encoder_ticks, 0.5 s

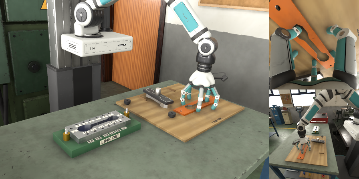R joints -20 50 87 0 43 111, 626 205 25, 0 0 -100, -2 -100 0, 116, tips 0 -67 147, 63 -20 147, 39 53 147, -39 53 147, -63 -20 147. Torso joints 742. Base. Camera 1150 -684 457, -68 64 -36, 67 74 6
1823,2615,3039,2050,2536,3306,116,0,-67,147,63,-20,147,39,53,147,-39,53,147,-63,-20,147,742,0,0,2048

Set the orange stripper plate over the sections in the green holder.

1824,2616,3040,2052,2534,3304,89,0,-54,147,48,-15,147,30,42,147,-30,41,147,-49,-16,147,741,0,0,2048
